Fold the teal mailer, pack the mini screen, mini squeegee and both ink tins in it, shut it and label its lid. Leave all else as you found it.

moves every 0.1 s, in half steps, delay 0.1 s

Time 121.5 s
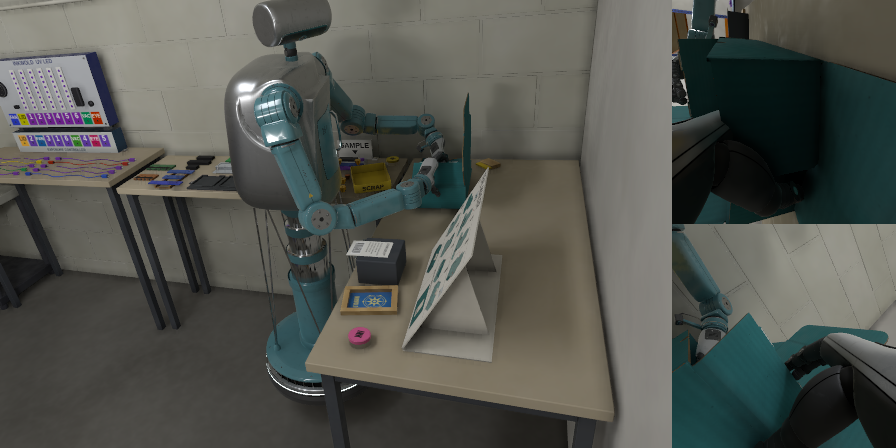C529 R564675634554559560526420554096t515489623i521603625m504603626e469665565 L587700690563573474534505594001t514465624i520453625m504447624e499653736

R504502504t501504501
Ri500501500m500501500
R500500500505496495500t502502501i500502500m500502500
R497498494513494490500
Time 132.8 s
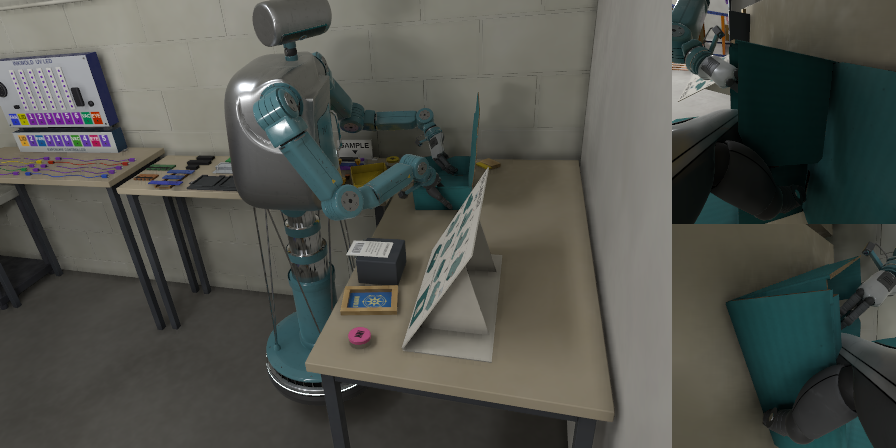C529 R570699630557580482515511598008t515533624i520554623m504558624e487659569 L586696692562575477532502595014t515468624i521439625m504439625e499651738

hold
R496542482492500501500
hold
hold
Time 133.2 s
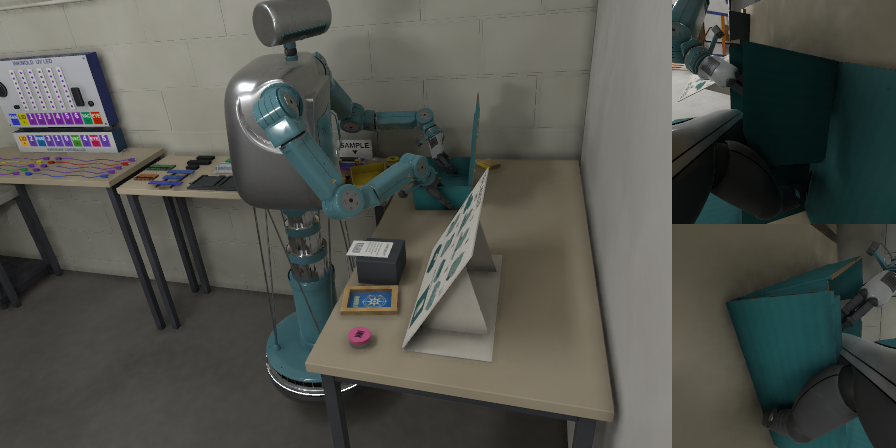C529 R570699630557580480515513598008t514533624i520554622m504558624e487659570 L586696692562575477532502595014t515468624i521439625m504439625e499651738

R496544482t502513496i500499500m500499499
Rt503525491i500492498m500495498
R496542482t505537482i500484493m501491496
R496542482494498501500t506537481
Rt505538481i498484493m500494498
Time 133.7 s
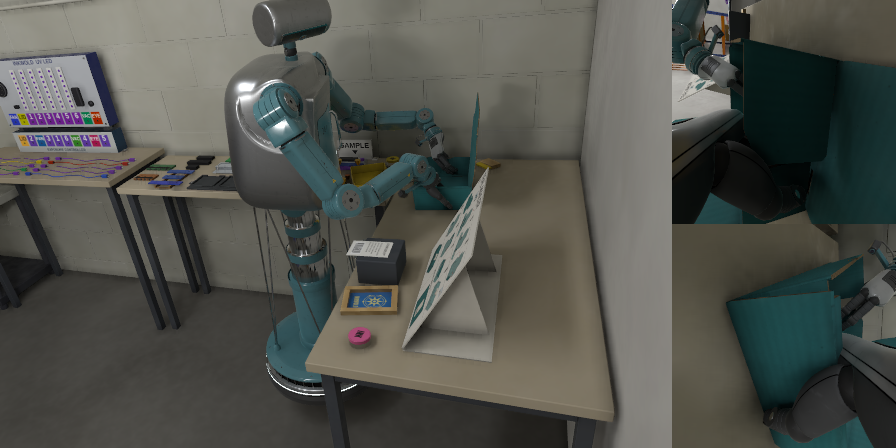C529 R570699630557579480516514598004t515534624i522552622m504553622e487659570 L586696692562575477532502595014t515468624i521439625m504439625e499651738

Ri494486493m500496498
R492544485493500505500i496485493
hold
hold
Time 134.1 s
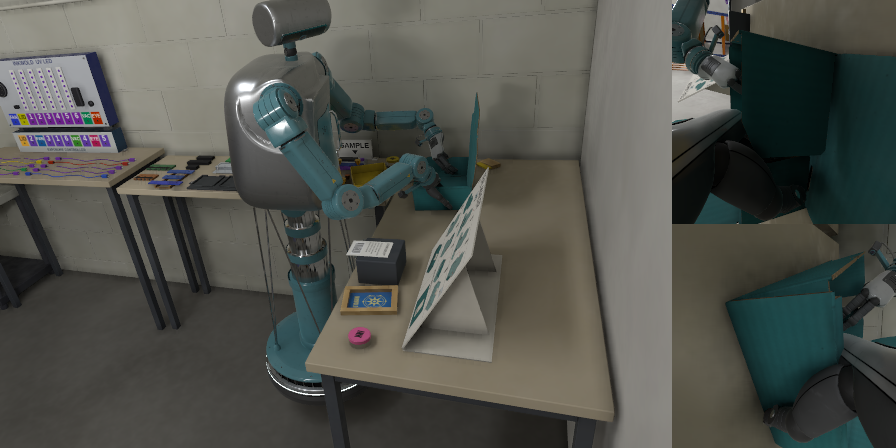C529 R570700630557579480515514598003t514534624i520552622m505552622e487659570 L586696692562575477532502595014t515468624i521439625m504439625e499651738

R498540486
R498540486
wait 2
Rt506531486i502487495m500497499
Rt505525490i502492497m500499500
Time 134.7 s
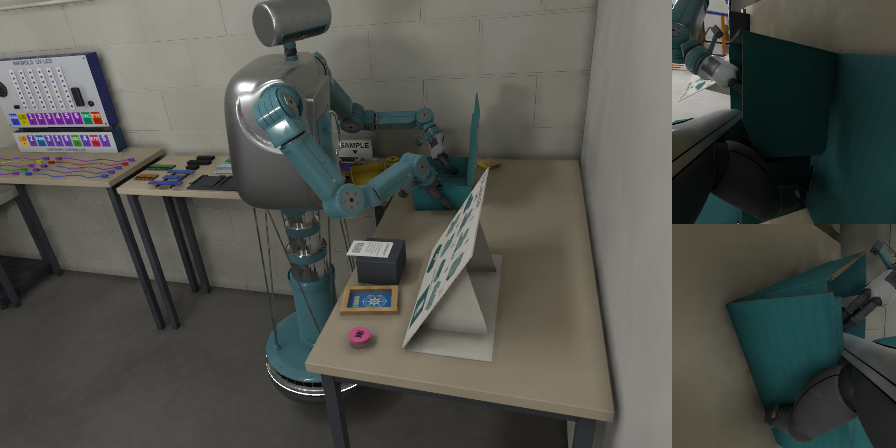C529 R570700630556580479515515598003t513535624i518553622m505552622e487658570 L586696692562575477532502595014t515468624i521439625m504439625e499651738

Rt504520493i502495499m500501501
R496542486494500501500t502517494i501497499m500502500
Rt502515495i501498500m500502501
Rt502514496i500499501
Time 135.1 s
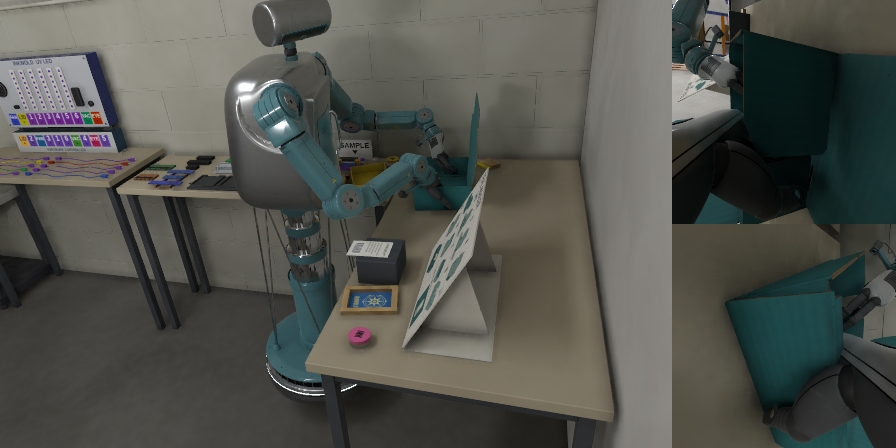C529 R570700630557579479515514598004t515534624i520553622m505553623e487659570 L586696692562575477532502595014t515468624i521439625m504439625e499651738

Rt501512496m500502501
Ri500500501
R496542484t501511497i501501501
hold
hold
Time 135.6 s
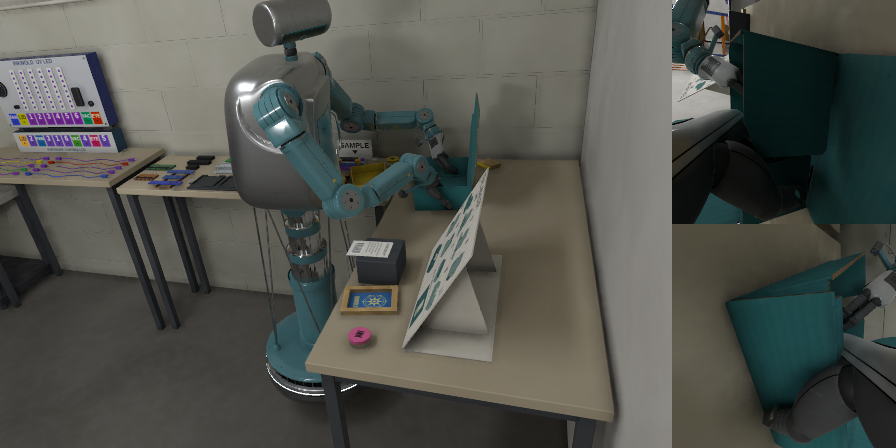C529 R570700630558579479515515598006t515533624i520553622m505556624e487659570 L586696692562575477532502595014t515468624i521439625m504439625e499651738

Rt501511497
R496542484494500503500i501502501
Rt501510497
hold
R496542484494500499500i501502502
R498540484493500495500
R502540484493500493500
R504540483493500489500
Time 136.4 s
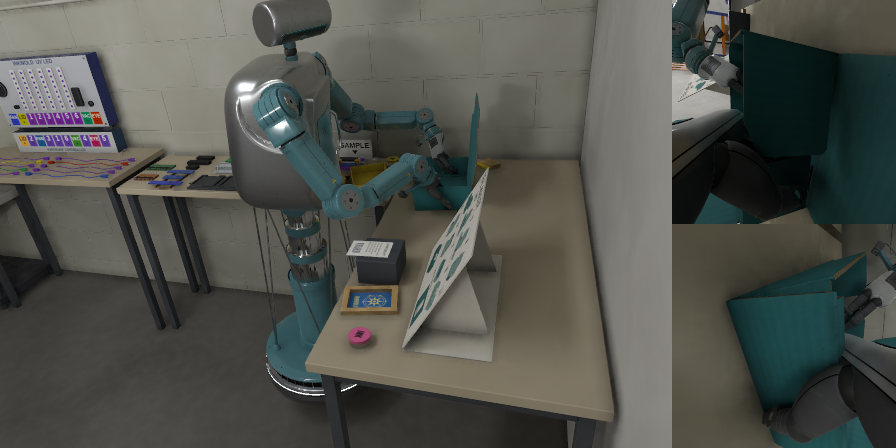C529 R570700630558578479515515598006t515533624i520553622m505556624e487659570 L586696692562575477532502595014t515468624i521439625m504439625e499651738

R506538483492500487500
R508538481492500485500
R508538483492500483500
hold
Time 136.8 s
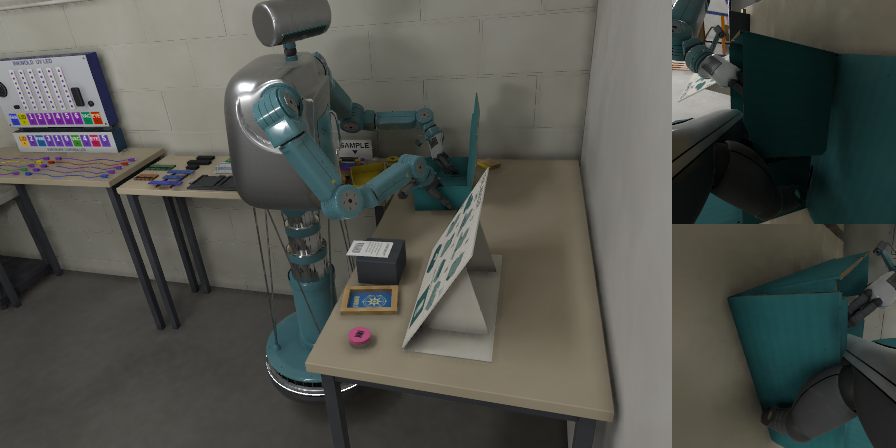C529 R571699630561576478516515598007t517533624i521554623m505556624e486659570 L586696692562575477532502595014t515468624i521439625m504439625e499651738

hold
R504540483
hold
hold
R506540483495500489500t500518494i499494498m500498499
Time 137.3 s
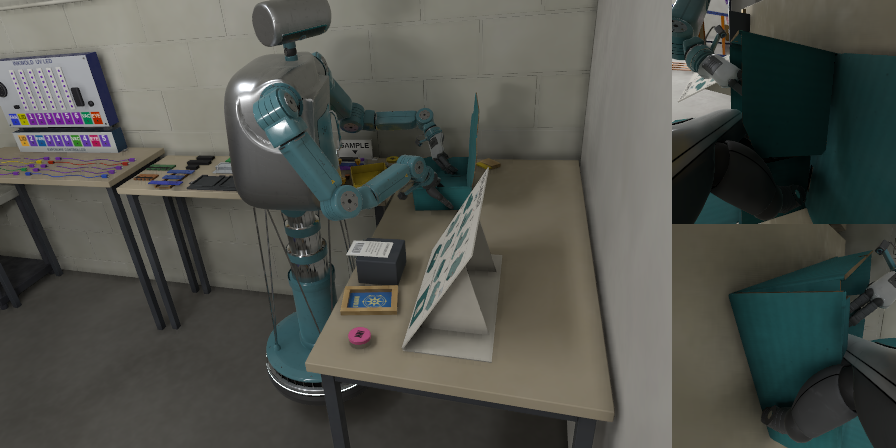C529 R571699629563575477516516597007t517534624i521555623m505556624e486659570 L586696692562575477532502595014t515468624i521439625m504439625e499651738

R508538483494500485500t502531487i499486494m500493497
R510536483494500481500t503537481i499481491m500491496
R510536483493498479500
R510536483493498479500
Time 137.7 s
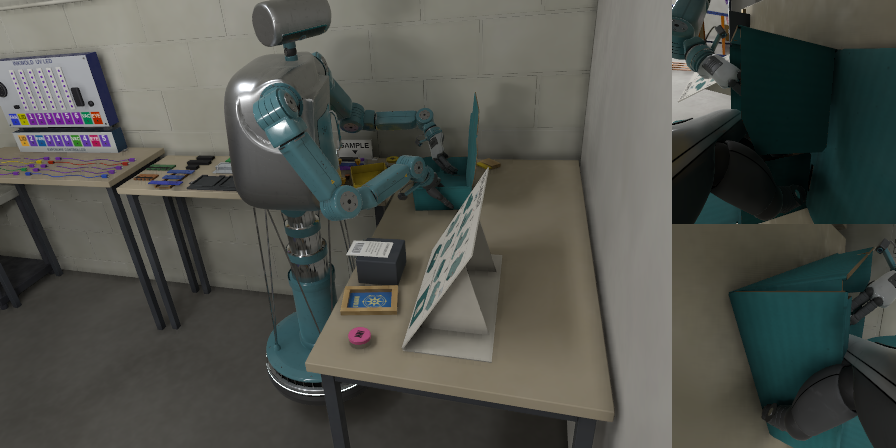C529 R572699629564573477517516597003t518537624i521555624m505554623e486659570 L586696692562575477532502595014t515468624i521439625m504439625e499651738

hold
Ri500480490
hold
hold
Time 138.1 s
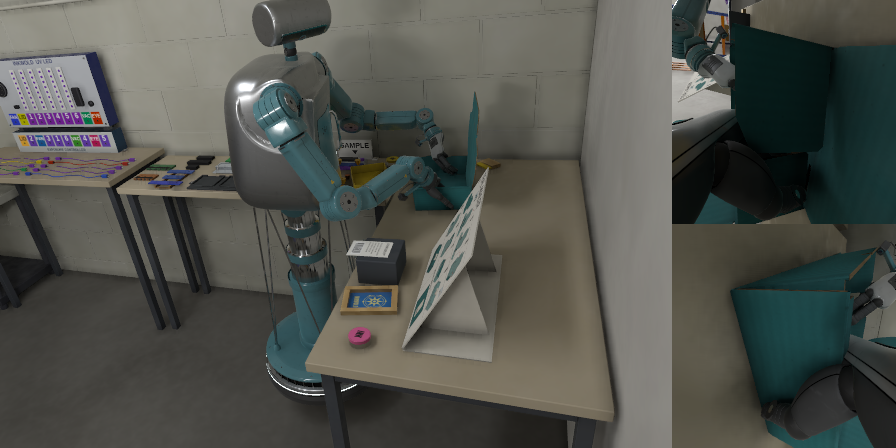C529 R572699629565572477516516597002t520537623i520555624m505554623e486659570 L586696692562575477532502595014t515468624i521439625m504439625e499651738

hold
R504528483495500493500t500532483i498482491m500494497 L504474500t500503500i500496500m500497500
R500520486498500500500t499529486i498484493m500495498 L504442500t500508500i500492500m500492500
R500516486t499526488i500485494m500496498 L504416500
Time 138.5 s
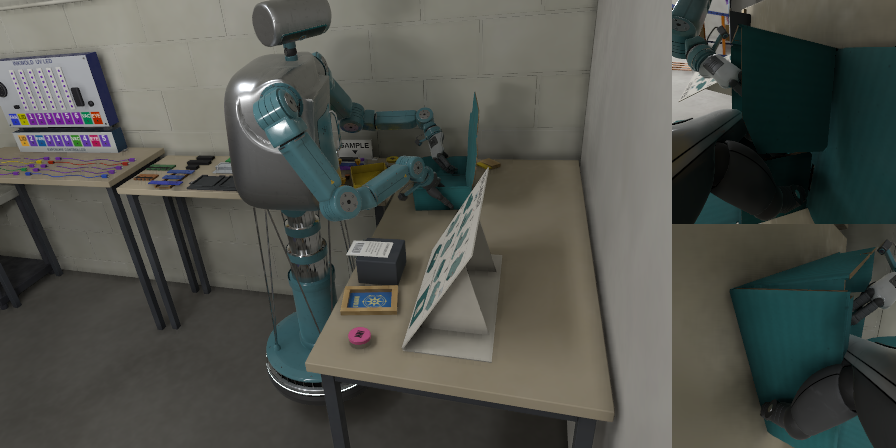C529 R572699629565573477516517597002t520537623i520556624m504554623e486659570 L586694692562575477532502595015t515468624i521438625m504438625e499651739

R501514488499500492500t501524489i502486494 L500408500498498502500i500495500
R498516484t500523490i499486494 L492442499489494509500
R497516478t500522491i499487494m500496498 L484488498478488517500
R494516464497498494500 L478512499474484519500
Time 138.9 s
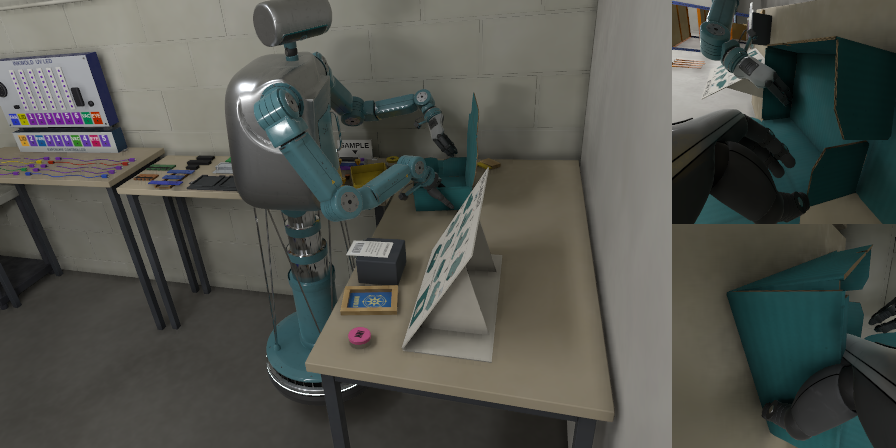C529 R572699628564574477516516597003t519537623i521556624m504555623e486659569 L585678692560576476530506595029t515475624i521431625m504431625e499647744

R488516451t500521491 L478514499474482521500
R485516437497498494500i499488495 L480512498474484521500
R483516427497496494500 L480514498474484521500
R480516418497496494500 L478514499474484521500
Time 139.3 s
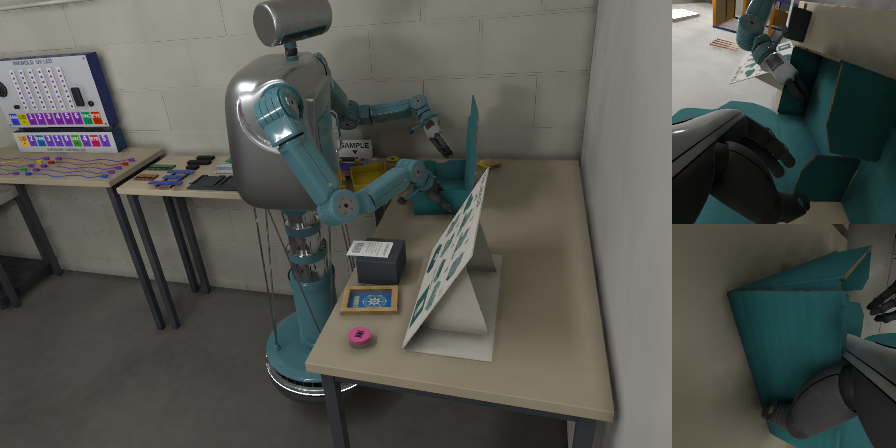C529 R570699620564574478516516597003t519537623i521556624m504555623e483659562 L580680691552580468516528595030t515476624i521431625m504431625e494650744

R480516414497496494500t500520492m501497499 L478514501474484521500
R477514412497496494500 L478514501474484521500
R478514414497496494500 L480516500476482521500
R480514418499496494500 L480516500476482519500
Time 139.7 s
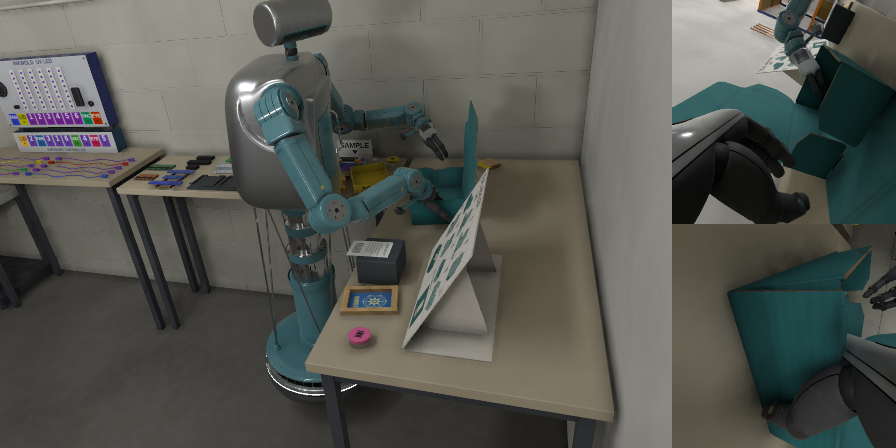C529 R566699606564574479513516598004t519537623i520556624m504555623e477655547 L576682691544580460501545590030t515476624i521431625m504431625e488653742

R483514423499496494500 L478514501474484519500
R484514431 L478514503474484521500
R485514443497498494500 L478516503474484521500
R491514459497498494500 L478518503474484521500
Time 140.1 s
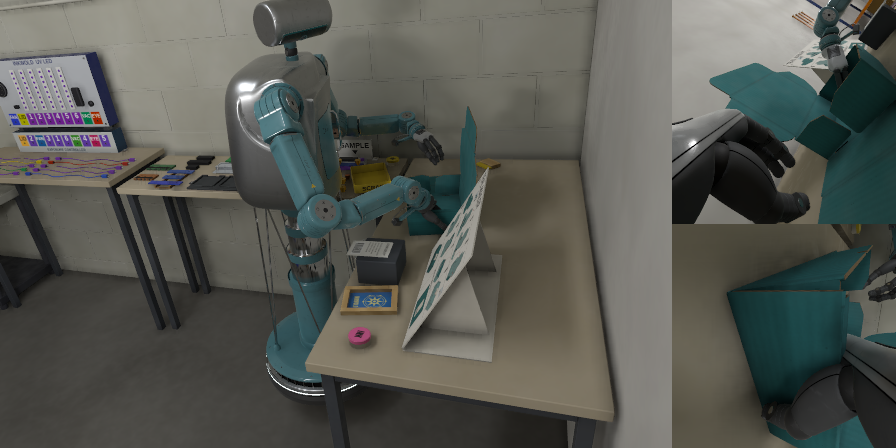C529 R562699590565574481511516598004t519537624i520556624m505555624e472649535 L570685691537577449480561577030t515476624i521431625m504431625e481656740

R495516472497498492500t501520492 L480520502476484519500
R500522482490498487500 L488532501487490512500
R503530490484498482500 L496542498
R503532492488498483500t498520492i500489496 L502530496
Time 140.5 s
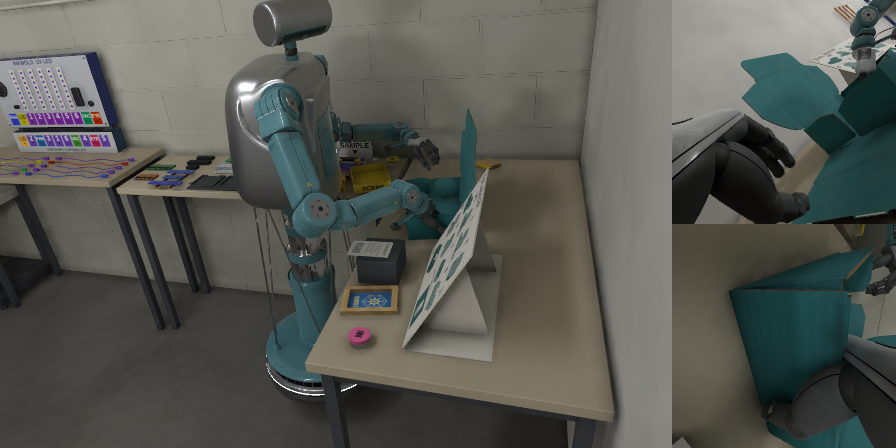C529 R561699585566572480511518598004t520537623i520556624m505555624e470647532 L566690692534573440465568564030t515476624i521431625m504431625e475659737

R501534490492498487500 L504512498500500500500
hold
hold
hold
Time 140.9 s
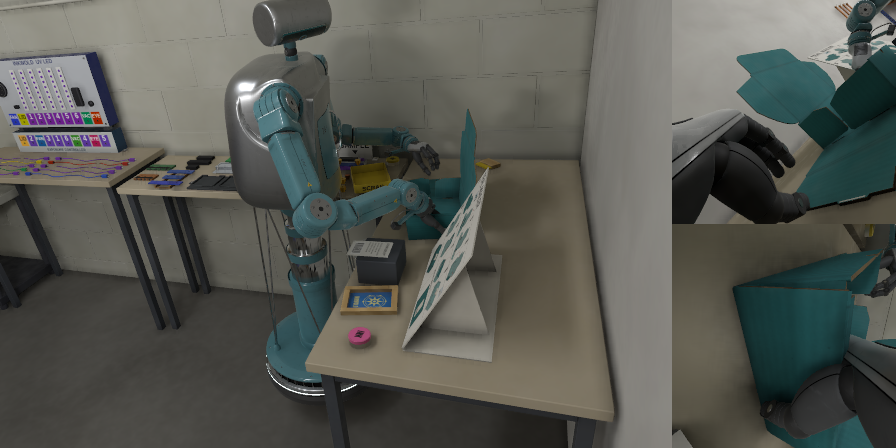C529 R561698585567571478510521597003t521538623i521557625m505555624e471647532 L565694692534573440464569563030t515476624i521431625m504431625e476660735

hold
L505516489
L506528479
L505522475500502502500
L503508477
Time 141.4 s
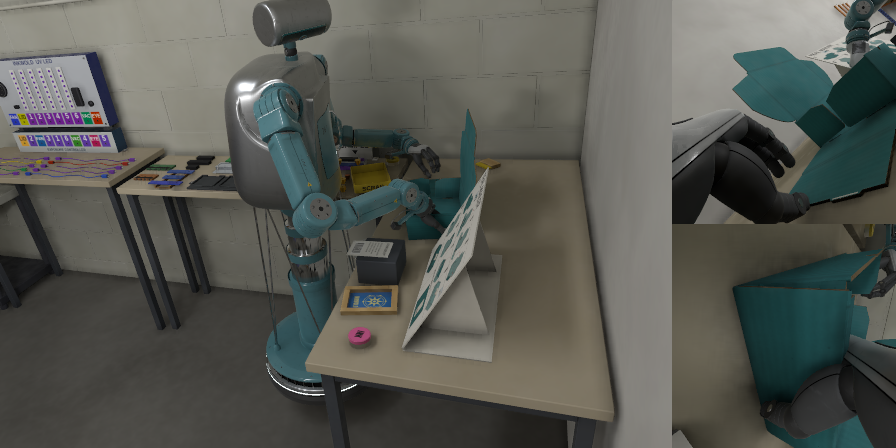C529 R561698585567571478510521597003t521538623i521557625m505555624e471647532 L566697689533573440464569563030t515476624i521431625m504431625e476661733

L500500482
L500496486500500500500
L503488490t505497500
L501476490t506495500
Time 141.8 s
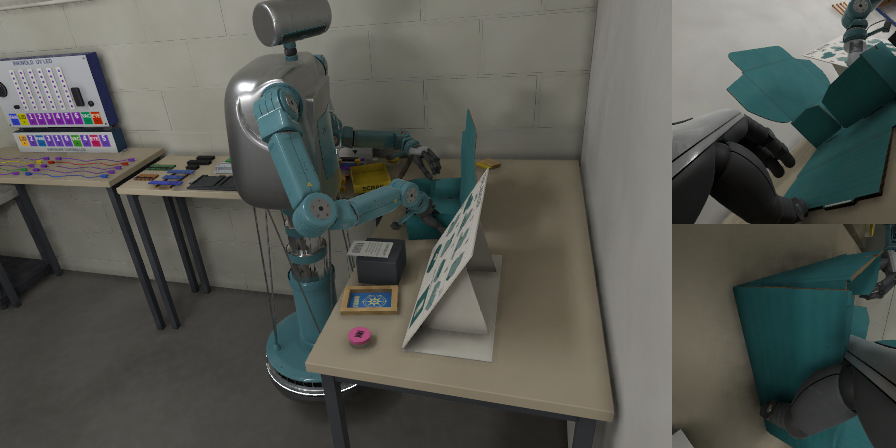C529 R561698584567571478510521597003t521537623i521557624m505555624e471647532 L566696687533573441465568564034t511480624i521431625m504431625e476661733

L501464488496502500500t507493500e496492515
L500458480496506500500t508491500
L498454468496512498500t509490500
L496454452494516499500t510487499
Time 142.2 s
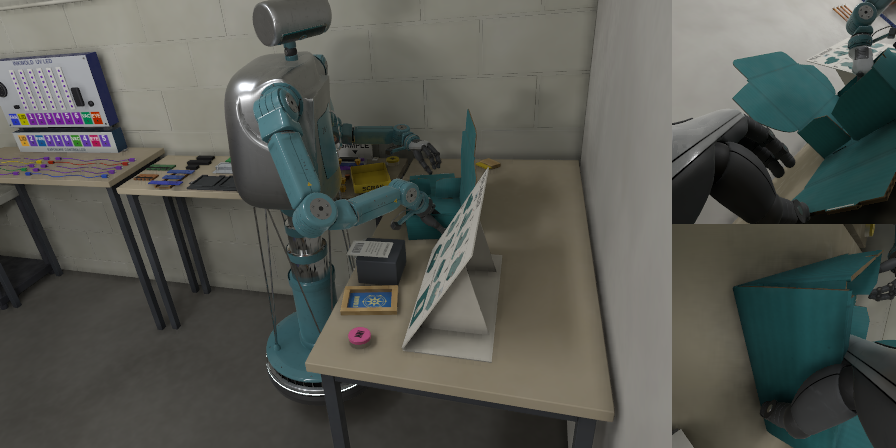C529 R561698584567571478510521597003t521537623i521557624m505555624e470647532 L566689686532573440466568565037t511483625i521431625m504431625e476659736

L494462436494518501500t510486498
L493474424494520501500t511486498
L495490422496516500500t509492499
L495500424496512500500t506499500
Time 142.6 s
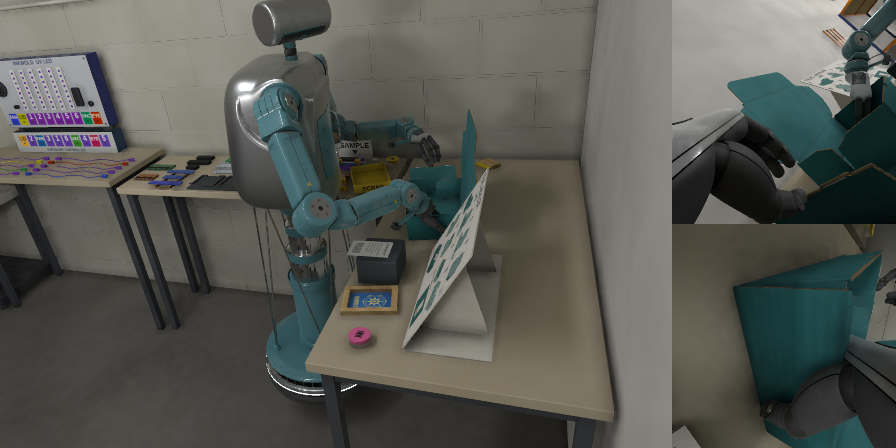C529 R561698584567571478510521597003t521537624i521556624m505555624e471647532 L565681678527572436473570567026t515471624i521431625m504431625e480659735

L494510430t503502500
L495516438t501503501
L496496450t499504501
L498472470t498504501
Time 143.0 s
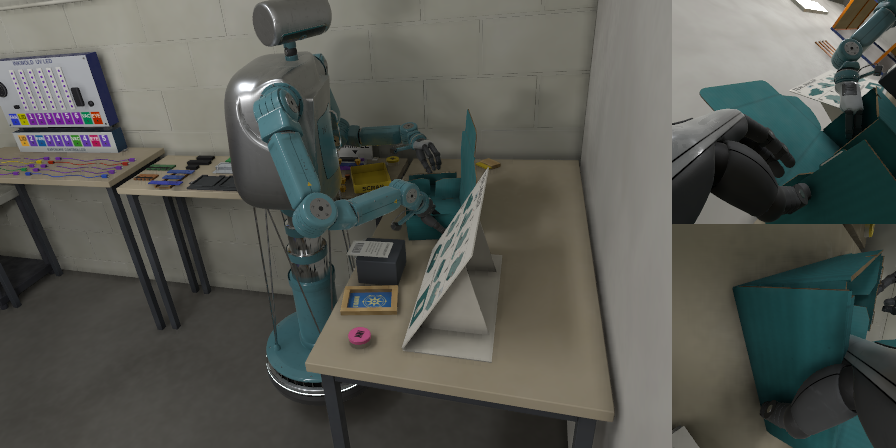C529 R561698584567571478509521597003t521537624i521556624m505555624e471647532 L563682661522571433478571567024t521470624i521431625m504431625e482662729

L505466522500496502500t497503500
L512474571500494502500t497503500
L513486595500492500500t497502500
L514498597500492500500t497501500
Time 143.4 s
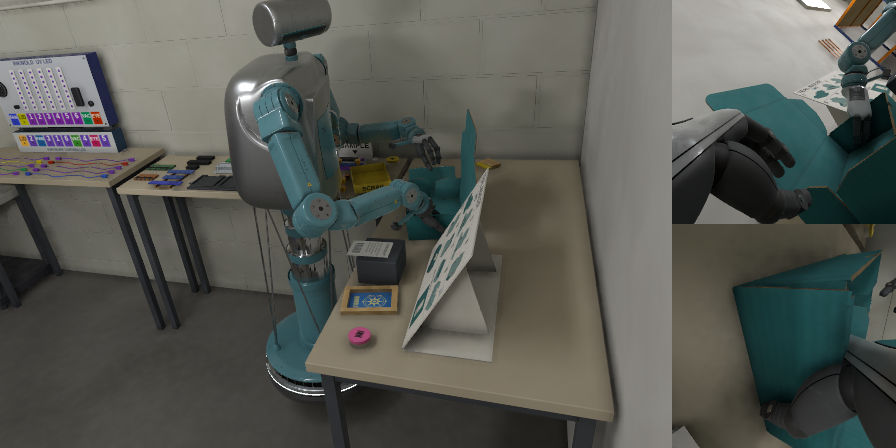C529 R561698584567571478509521597003t521537623i521556624m505555624e471647532 L563675664523571433476571567029t518474624i521431625m504431625e482660732

L513518593500490500500t498501500
L512532583500490500500e488492522
L508526551
hold
